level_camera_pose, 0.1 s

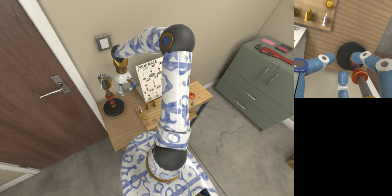R -133 615 497, -2 100 -9, -97 -4 -26, 32, tips 0 -24 147, 21 12 147, -21 12 147. Base. Head -29 54. Camera 867, 0 81 58, 100 0 0
R467654374498600491403496474032t500500500i500500500m500500500 B500500500 E500500

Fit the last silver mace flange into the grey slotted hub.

R473668372501599488415494447032t500499500m500499500
